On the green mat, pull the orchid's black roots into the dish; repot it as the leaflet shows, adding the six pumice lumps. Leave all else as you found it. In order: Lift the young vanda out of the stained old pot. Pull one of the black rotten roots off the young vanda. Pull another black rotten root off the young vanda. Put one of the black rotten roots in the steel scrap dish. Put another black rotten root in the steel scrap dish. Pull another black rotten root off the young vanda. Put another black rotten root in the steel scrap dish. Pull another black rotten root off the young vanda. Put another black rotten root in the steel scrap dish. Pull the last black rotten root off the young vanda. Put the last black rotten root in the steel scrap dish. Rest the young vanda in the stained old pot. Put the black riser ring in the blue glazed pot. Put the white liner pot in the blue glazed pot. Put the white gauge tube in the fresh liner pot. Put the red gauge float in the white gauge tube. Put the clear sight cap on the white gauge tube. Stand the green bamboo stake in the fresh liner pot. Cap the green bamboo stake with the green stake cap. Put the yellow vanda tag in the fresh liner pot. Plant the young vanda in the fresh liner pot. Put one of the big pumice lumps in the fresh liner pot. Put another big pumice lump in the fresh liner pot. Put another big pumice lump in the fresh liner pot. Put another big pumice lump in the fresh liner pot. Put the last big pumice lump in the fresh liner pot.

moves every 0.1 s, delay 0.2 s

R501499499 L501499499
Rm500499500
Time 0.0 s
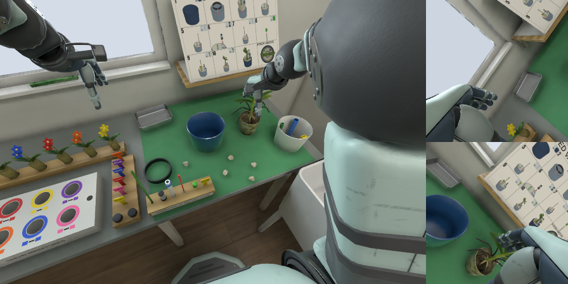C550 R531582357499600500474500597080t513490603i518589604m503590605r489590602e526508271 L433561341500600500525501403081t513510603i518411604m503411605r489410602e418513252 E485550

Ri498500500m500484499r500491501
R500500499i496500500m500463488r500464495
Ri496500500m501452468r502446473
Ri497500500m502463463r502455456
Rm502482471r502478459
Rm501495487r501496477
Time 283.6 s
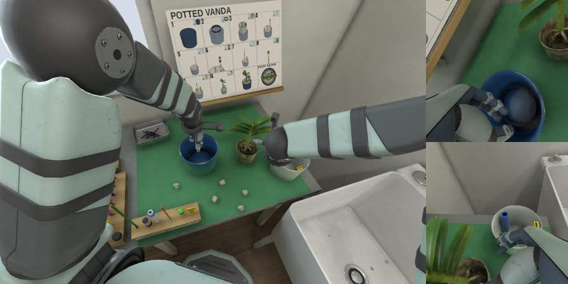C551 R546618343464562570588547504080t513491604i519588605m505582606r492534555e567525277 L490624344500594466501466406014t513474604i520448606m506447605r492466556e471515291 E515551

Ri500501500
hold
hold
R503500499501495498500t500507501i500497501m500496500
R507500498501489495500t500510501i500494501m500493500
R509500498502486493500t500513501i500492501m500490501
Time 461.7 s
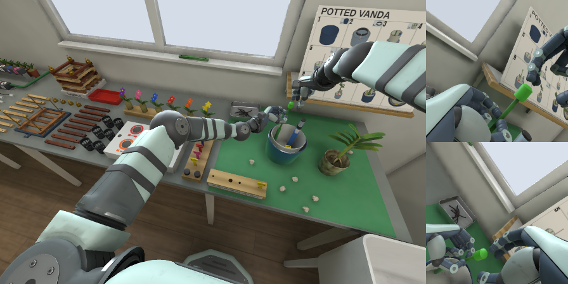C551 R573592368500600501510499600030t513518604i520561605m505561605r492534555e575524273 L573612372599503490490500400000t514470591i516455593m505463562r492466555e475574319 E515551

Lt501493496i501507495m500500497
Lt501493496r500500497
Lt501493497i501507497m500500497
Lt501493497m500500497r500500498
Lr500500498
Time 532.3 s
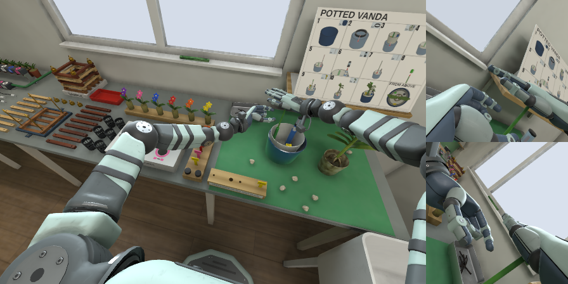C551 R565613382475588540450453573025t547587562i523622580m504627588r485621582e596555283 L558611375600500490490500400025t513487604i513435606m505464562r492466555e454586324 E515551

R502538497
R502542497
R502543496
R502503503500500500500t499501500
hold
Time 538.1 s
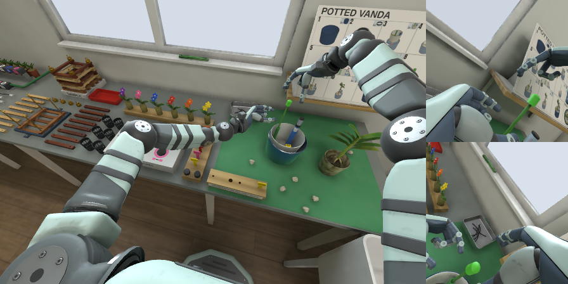C551 R572591378482597486475509596080t514493604i520586605m505588605r492533556e576546287 L558612373600500490490500400025t513487604i513435606m505464562r492466555e452585322 E515551

R498506497t500510500i500489500m500489500
R498506497t500510500i500489500m500489500
R498506497t500510500i500489500m500489500
R498505496t500511500i500495500m500488500
R498505496t500503500i500495500m500495500
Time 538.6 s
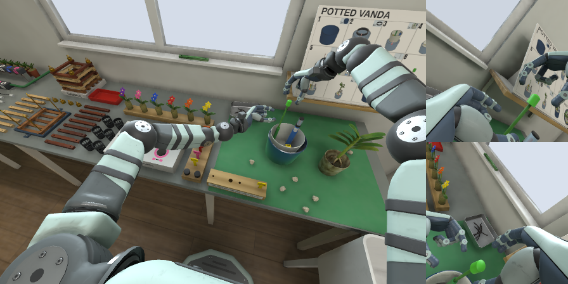C551 R572594377482597487475509596048t513509605i520568605m505572605r492534555e577545286 L558612373600500490490500400025t513487604i513435606m505464562r492466555e452585322 E515551

R498506497t500503500i500496500m500495500
R498505497t500500499i500499500m500499500
R498506497t501514497i499494499m500492498r500500499
R499505497t500501500i500499500m500499500r500500501
R498506497t500505499i500496499m500497499r499500500
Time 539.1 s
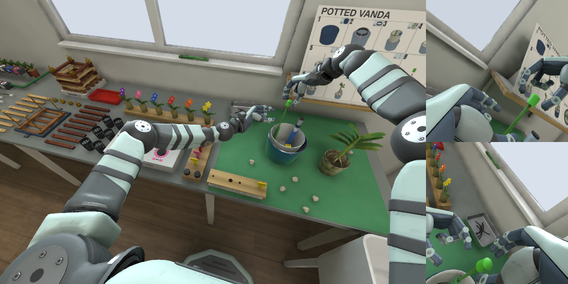C551 R571598376482597487475509596034t513516604i520562605m505562605r492534555e578544285 L558612373600500490490500400025t513487604i513435606m505464562r492466555e452585322 E515551

R498504497t499496501i501501500m500502501r500500501
hold
hold
hold
hold
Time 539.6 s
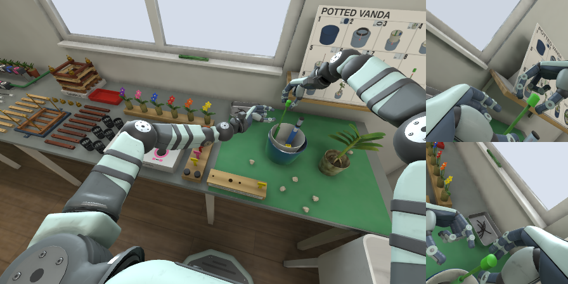C551 R571600376482597487475509597029t513518604i520560605m505561605r492534556e579544285 L558612373600500490490500400025t513487604i513435606m505464562r492466555e452585322 E515551

R498499496502500495500
R497498494504500490500
R497497493504500488500
R498498493503500489500
R498499496502499493500
hold
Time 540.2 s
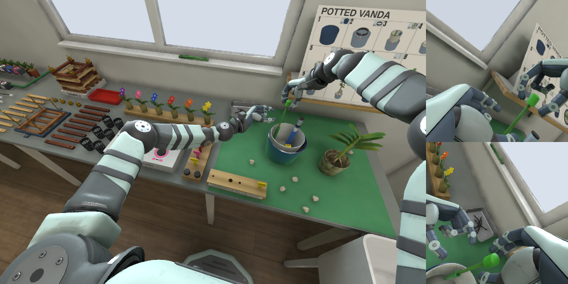C551 R570599374498600492476507597029t512518604i520560605m505561605r492534556e575536282 L558611373600500490490500400025t513487604i513435606m505464562r492466555e453585322 E515551

hold
hold
hold
hold
hold
R500498499
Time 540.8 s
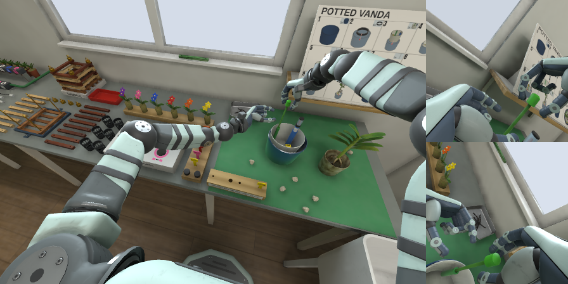C551 R570599374500600492476507597029t512518604i520560605m505561605r492534556e575535282 L558612373600500490490500400025t513487604i513435606m505464562r492466555e452585322 E515551

hold
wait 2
Rt500502500i500499500m500498500
Rt500505500i500496500m500495500
Rm500495500
Rt500505500i500496500m500495500
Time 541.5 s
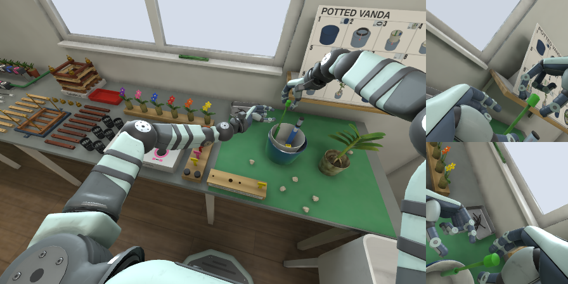C551 R570599374500600492476507597026t513520604i520559605m505559605r492534556e575535282 L558612373600500490490500400025t513487604i513435606m505464562r492466555e452585322 E515551

Rt500504500i500496500m500495500
Rt500504500i500496500m500495500
Rt500504500i500496500m500495500
Rt500504500i500496500m500495500
Rt500504500i500496500m500495500
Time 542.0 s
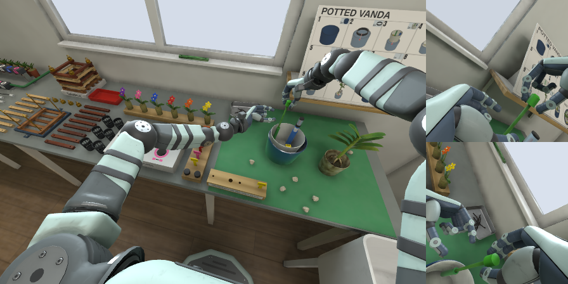C551 R570599374500600492476507597013t513526604i520553605m505551605r492534556e575535282 L558612373600500490490500400025t513487604i513435606m505464562r492466555e452585322 E515551

Rt500499500i500497500m500494500
Rt500503499i499499500m500499499
Rt501508497i499498499m500498498r500500498
R499499498t501510497
R500494497t500507498r500500497
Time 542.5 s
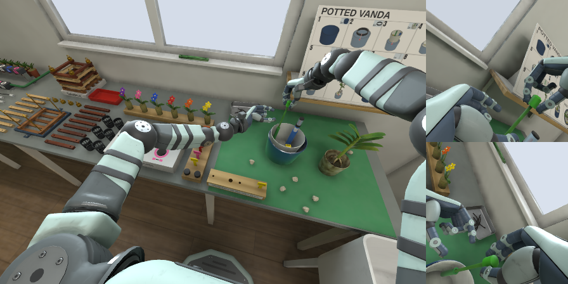C551 R570599374500600492476507597010t513527605i520551605m505548605r492534556e575535282 L558612374600500490490500400025t513487604i513435606m505464562r492466555e452585322 E515551

R500490497i499497499m500497499
R500492497i499496499r500500498
Rr500500498
Rt500506499r500500498
Rr500500498
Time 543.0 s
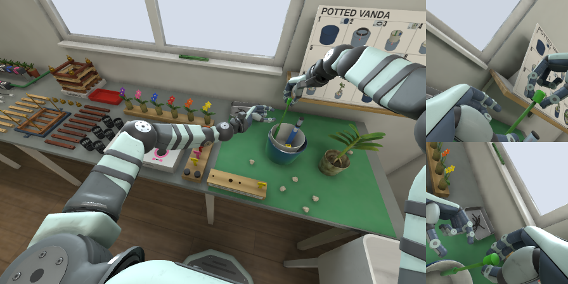C551 R570596374500600492476507597008t513529604i520551605m505548605r492534552e574534281 L558612373600500490490500400025t513487604i513435606m505464562r492466555e452585322 E515551

Rr500501498
Rt500507498
R500500498501500501500t501512496i499494498m499495498
R500502498503500502500t502518493i499490497m499492496r500501499
R501503498504500503500t502519492i498489496m499491495r500501498
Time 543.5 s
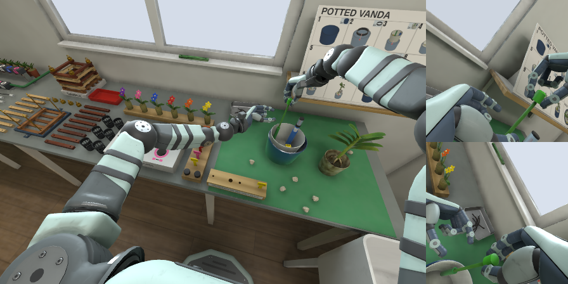C551 R570596374499600493476507597008t513529604i520551605m505548605r492535549e575534281 L558612373600500490490500400025t513487604i513435606m505464562r492466555e453585322 E515551

R501503497505500504500t502519492i498488495m500492496
R500503497i497486495m500494498
Rt503518493m500495498
hold
Rt503519492i497485494
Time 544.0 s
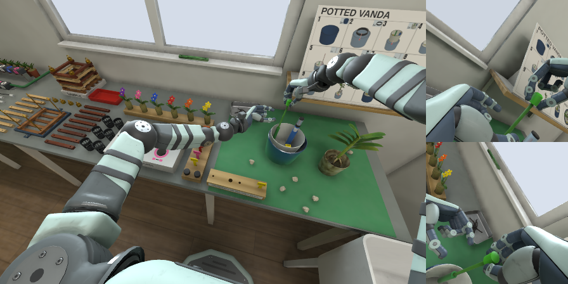C551 R570598374495600499476500597004t512532603i520552606m505544604r492536548e579534279 L558612374600500490490500400025t513487604i513435606m505464562r492466555e452585322 E515551

hold
hold
hold
R500499499
hold
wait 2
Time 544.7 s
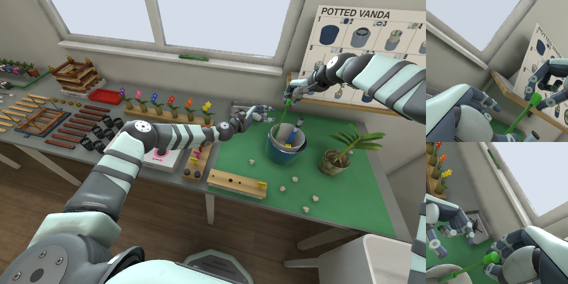C551 R571598374495600498476500597004t512532604i520552606m504544604r492536548e579534279 L558612373600500490490500400025t513487604i513435606m505464562r492466555e452585322 E515551

R500500498502500502500
R500500498504500503500
R500500498505500504500
R500499498504500504500
hold
hold
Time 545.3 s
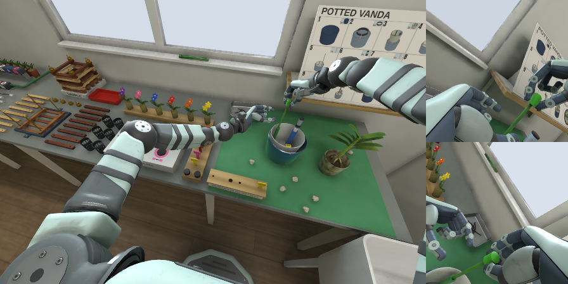C551 R571598374490599504476494597004t512532604i520552606m504544604r492536548e583534277 L558612374600500490490500400025t513487604i513435606m505464562r492466555e452585322 E515551

Ri497484493m500496498r499501499
hold
hold
R500501498
R500502498
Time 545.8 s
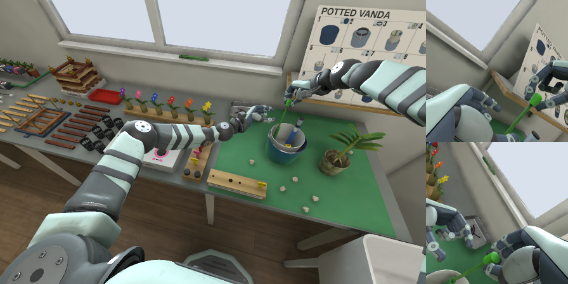C551 R571598374489599505476493597004t512532604i519552605m504544604r491536547e583534277 L558612374600500490490500400025t513487604i513435606m505464562r492466555e452585322 E515551

hold
hold
R499502499
R499504499m500497499
hold
R500504498
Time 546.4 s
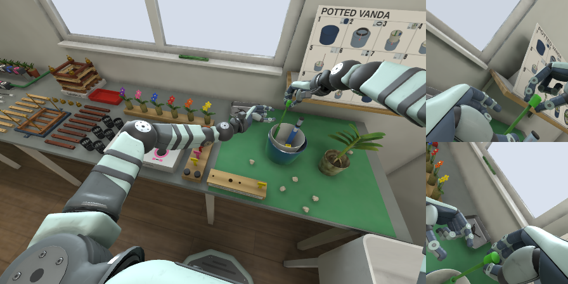C551 R571599374489599505476493597004t512532604i519552605m504544604r491537547e583534278 L558612374600500490490500400025t513487604i513435606m505464562r492466555e452585322 E515551

hold
hold
R500506499
R500509499
R499509498
hold
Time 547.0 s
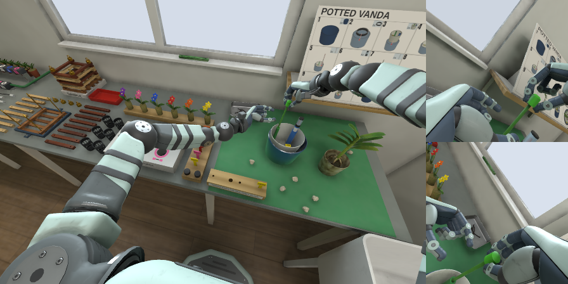C551 R571600375489599506476492597003t512532603i519552605m504544604r491537547e583535278 L558611374600500490490500400025t513487604i513435606m505464562r492466555e453585323 E515551

hold
hold
R501503498
R501499498
R500499498t504518493i498483493m501498500
hold
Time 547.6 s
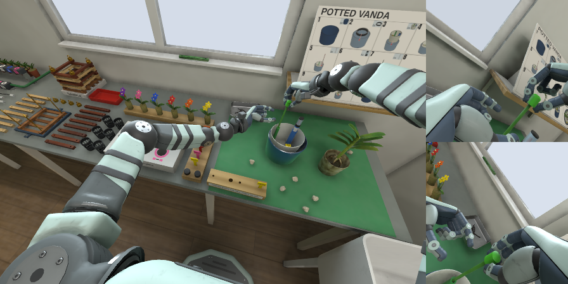C551 R571599374489599505476492597003t511532603i519552605m504544604r491537547e583534278 L558612374600500490490500400025t513487604i513435606m505464562r492466555e453585323 E515551

hold
hold
hold
R500500499t502513495i498488496m500498499
Rt501504499i500496499m500499500
Rt500499500i500501500m500501500
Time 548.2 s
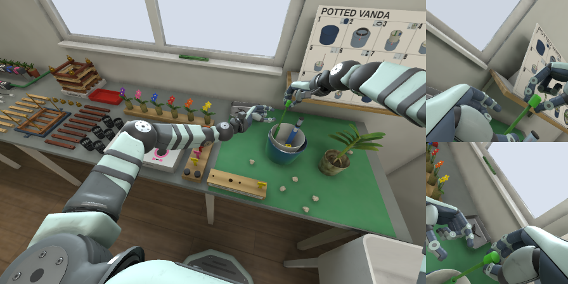C551 R571599374489599505476493597004t512531604i520552605m505544605r491537547e583534277 L558611374600500490490500400025t513487604i513435606m505464562r492466555e452585322 E515551

hold
Rt500499500i499501500m500502500
Rm500502500
Rt500497500i500503500m500505501
Rt500492499i500507499m500512500r500499503
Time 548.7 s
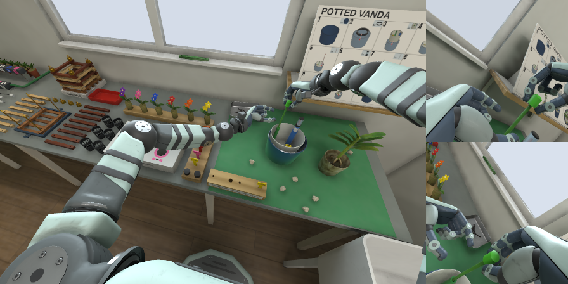C551 R571599374489599505476493597008t512529604i520554606m505545605r491537547e583534277 L558612374600500490490500400025t513487604i513435606m505464562r492466555e452585322 E515551

Rt500489500i500511499m500515500r501498505
Rt500488500i500511500m500514500r501498506
Ri500506500r501498506
Rr500499504
Ri500499500
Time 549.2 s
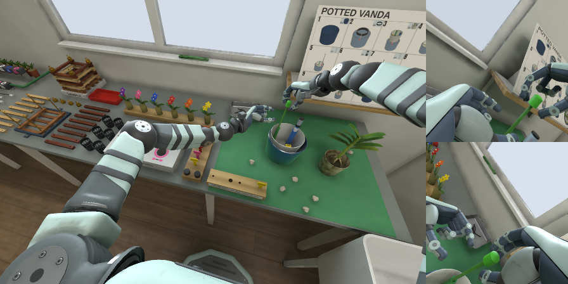C551 R571599374489599504476493597032t512518604i520565605m505561605r492534552e583534277 L558612373600500490490500400025t513487604i513435606m505464562r492466555e452585322 E515551

Ri500498500
R499497499500500499500r500500501
R499488499499501497500
R499480499497501495500
R498478499496500493500
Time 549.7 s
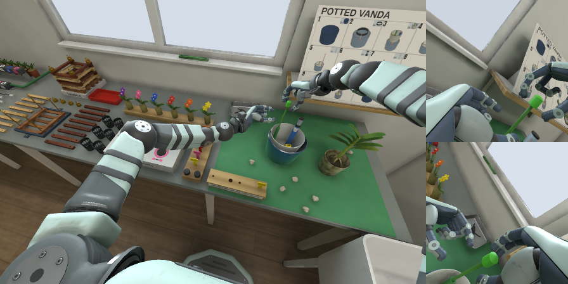C551 R571597374491600504477494597036t512515604i520564605m505564605r492534555e582533277 L558612373600500490490500400025t513487604i513435606m505464562r492466555e452585322 E515551

R498481499497500493500
R498490499498500496500
R499496499
hold
hold
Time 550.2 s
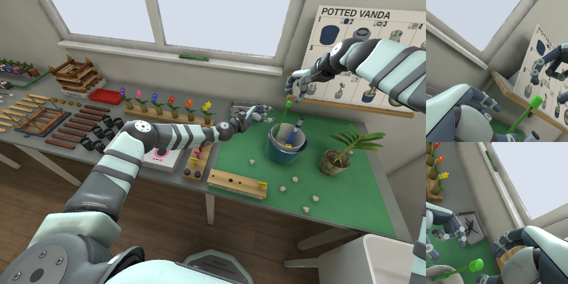C551 R571590374500600499476501597036t512515604i520564605m505564605r492534556e576530278 L558612374600500490490500400025t513487604i513435606m505464562r492466555e453585322 E515551

hold
Rt500497501i499504501m500496498
Rt500489502i497513502m499485489
Rt500480500i495520500m499475473
Rt501479498i495520497m500477466
Rt501484498i496513497m501488472
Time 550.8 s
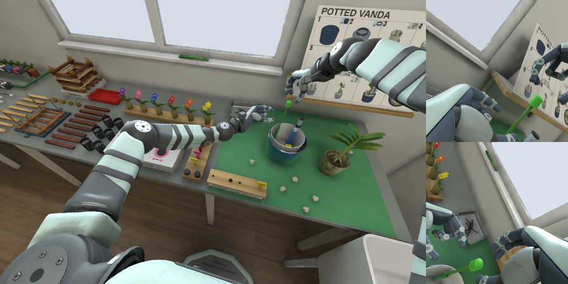C551 R571590374499600499476501597042t512509606i518572607m505554599r492534556e576530278 L558612373600500490490500400025t513487604i513435606m505464562r492466555e452585322 E515551

Rm501497483
Rm500500492
Rm500500496
R500500498t500506501i500498501m500500498
R500502498t499510501i499495501
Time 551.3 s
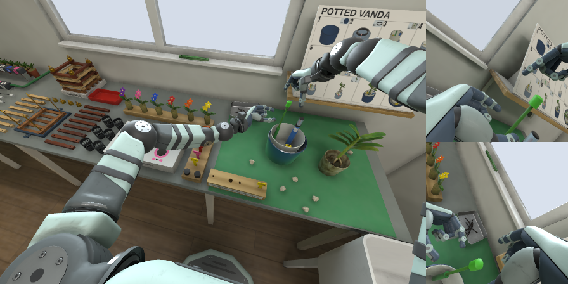C551 R571590374499600499476501597061t513490603i513589604m505537564r492534556e576530278 L558612374600500490490500400025t513487604i513435606m505464562r492466555e452585322 E515551

R499504499t499513501i499492501
R499504499t500512500i500490501
R499504499t500512500i500489500
R499504498t500511500i500489500
R499504498t500512500i500489500
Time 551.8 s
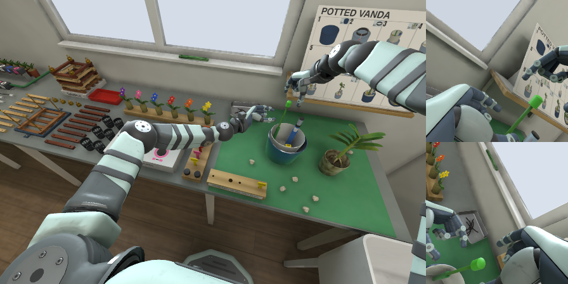C551 R570592374499600499476501597041t513504604i513579605m505537563r492534556e576531278 L558612374600500490490500400025t513487604i513435606m505464562r492466555e452585322 E515551

R500504498t500507500i500489500
R500504499t500503500i500489500
R499504499t500501500i500495500
R499504499t500502500i500495500
R499504498t500503500i500497500
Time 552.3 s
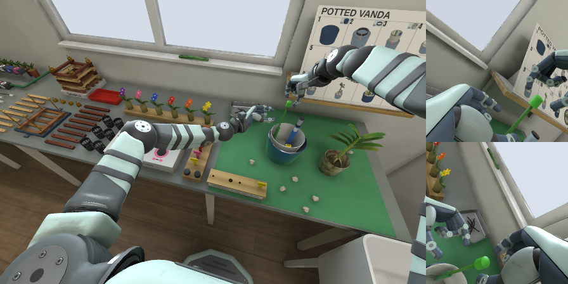C551 R570594374499600499476501597021t512516604i513563605m505537563r492534556e576532279 L558612374600500490490500400025t513487604i513435606m505464562r492466555e452585322 E515551

R499504498t500504500
R499504498t501507499i501493499m500500499r500500499
R499504499t502521494i503479493m500500497r500500498
Rt500502500i500498500m500500499r500501500
Rt500496501i499506501m500500501r500500501
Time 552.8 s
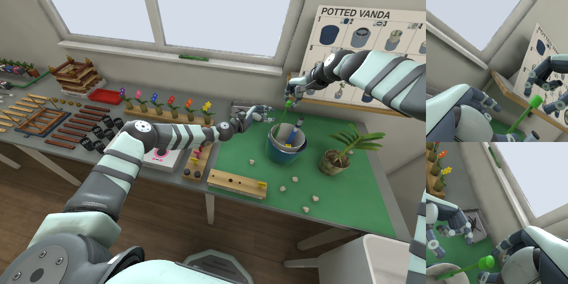C551 R570597374499600499476501597013t513521604i513556605m505537562r492534555e576532279 L558612374600500490490500400025t513487604i513435606m505464562r492466555e452585322 E515551

Rt499491502i498511503
Ri499506501
Rt499498500i499502500
R498499498
R496499498t500501500i500499500
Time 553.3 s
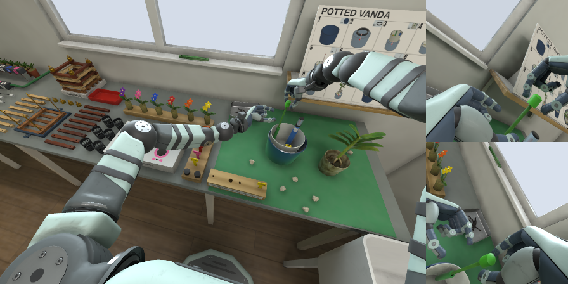C551 R570598374499600499476501597016t512519605i513559605m505537563r492534556e576532279 L558612374600500490490500400025t513487604i513435606m505464562r492466555e452585322 E515551

hold
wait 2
Rt500501500i500499500
Rt500504500i500495500
Rt500505500
Rt500505500i500494500
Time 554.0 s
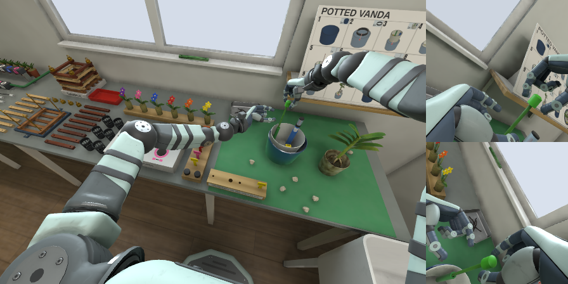C551 R569597374499600499476501597013t512521605i513558606m505537563r492534556e576532279 L558612374600500490490500400025t513487604i513435606m505464562r492466555e452585322 E515551

Rt500504500i500494500
Rt500504500i500494500
Rt500504500i501494500
Rt501504499i501495498
Rt501509497i502491496m500500497r500500498
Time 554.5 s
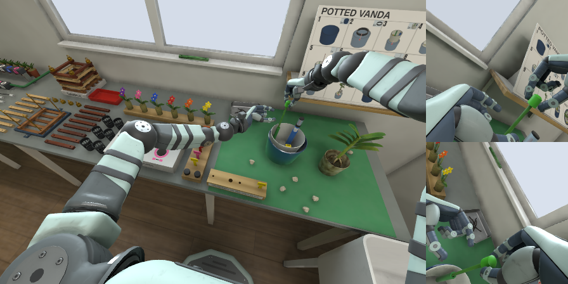C551 R569597374499600499476501597005t512526605i513551606m505537563r492534556e576532279 L558612374600500490490500400025t513487604i513435606m505464562r492466555e452585322 E515551

Rt501512496i502489495
Rt501512496r500500497
Rt501513496i501489496m500500497
Ri501488496r500500498
Ri502488496m500500497r500500498
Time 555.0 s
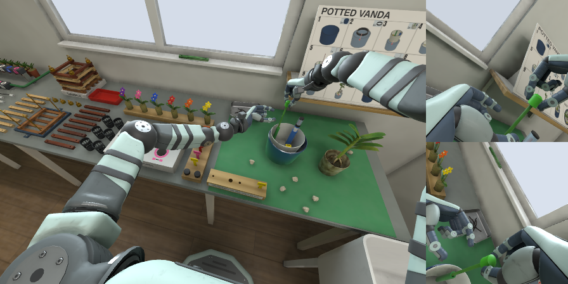C551 R569597374499600499476501597003t513528604i513549605m505537559r492534553e576532279 L558612374600500490490500400025t513487604i513435606m505464562r492466555e452585322 E515551

Ri502487496m500500497r500500498
Rt501513495i502487495r500500498
Rt502514495m500500498r500500498
Rt502515495i503486494m500500498r500500498
R499502499t503521492i504480491m500500498r500501498
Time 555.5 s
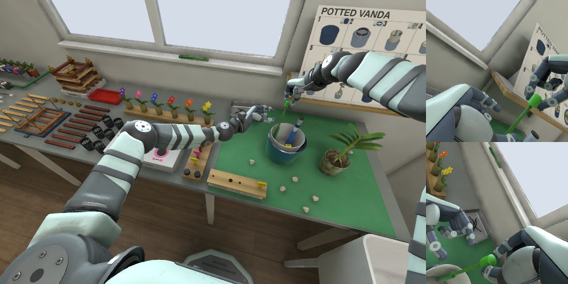C551 R569597374499600499476501597002t512528604i513549605m505537556r492534550e576532279 L558612374600500490490500400025t513487604i513435606m505464562r492466555e452585322 E515551

R499506499t503523491i504478490
R500506498t503523490i504477489m500501498r500501499
R500504498t503519491i504482490r500501499
Rt503522489i504479488
Rt500495502i499505502m500499510r500499508
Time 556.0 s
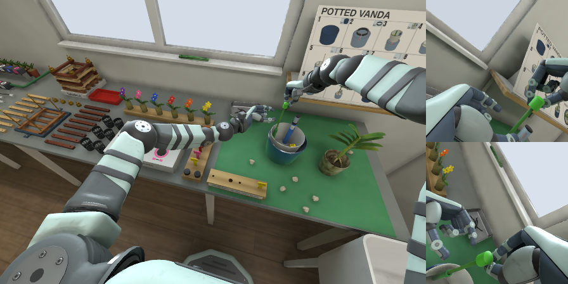C551 R569600374499600499476501597000t512535602i514542603m505538553r492535548e576533280 L558612374600500490490500400025t513487604i513435606m505464562r492466555e452585322 E515551

Rt501499502i499502502
Rt501500502r500499507
Rt501503501i500498501
Rt501504500
Rt502513495i502487495m500500499r500500499
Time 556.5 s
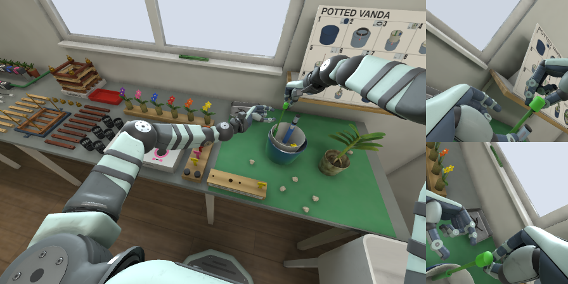C551 R569600374499600499476501597000t512534604i514544605m505537562r492534556e576533280 L558612373600500490490500400025t513487604i513435606m505464562r492466555e452585322 E515551

Rt503520491i504479490m500500497r500500497
Rt501512496i502488495
Rt501504499i501496499m500500497
Rt502503499i501497499m500500497r500500498
R501491499r500500498
R502482499m500500498
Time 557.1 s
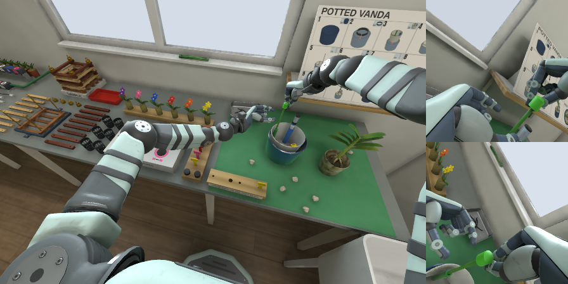C551 R569600374499600499476501597000t511535604i514543606m505537559r492534553e576533280 L558612374600500490490500400025t513487604i513435606m505464562r492466555e452585322 E515551

R501485499t501504498r500501499
Rt501503499i500500499m500500501r500500501
Rt501504499m500500503r500500502
hold
hold
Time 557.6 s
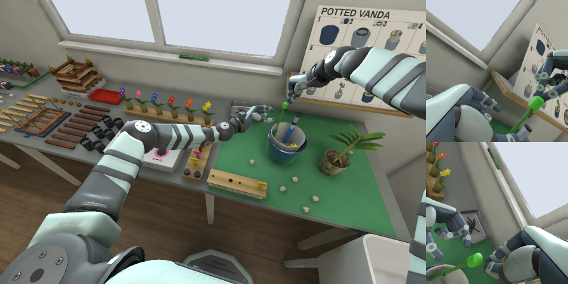C551 R570595374499600499476501597000t511533604i515541605m505537557r492534551e576532279 L558612374600500490490500400025t513487604i513435606m505464562r492466555e453585322 E515551

Rt501504499i500501500r500500501
Rm500500501
Rt501503499r500500501
hold
hold
hold
Rt501504499
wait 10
Ri501501500
hold
Rt500503498
Ri500501500
hold
Rt501505498i500499499m500500499r500500499
R500494498501499500500t501503499i501501500
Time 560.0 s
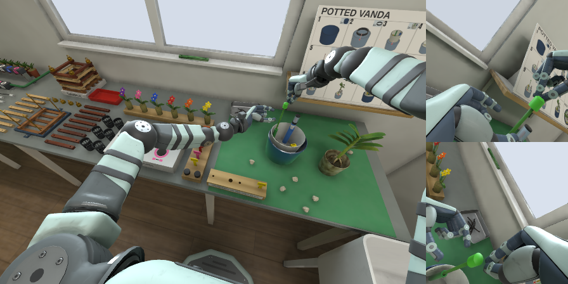C551 R570595374499600499476501597000t511533604i516541605m505537561r492534554e576532279 L558612374600500490490500400025t513487604i513435606m505464562r492466555e452585322 E515551

R499487499503498501500t501497500i500507501m500499500r500500501
R499486499506496503500t500489500i499515501m500500502
R499492499509493504500t500488500i498517501r500500502
R499497500511491505500
R498499501512491505500t501496500i498506499
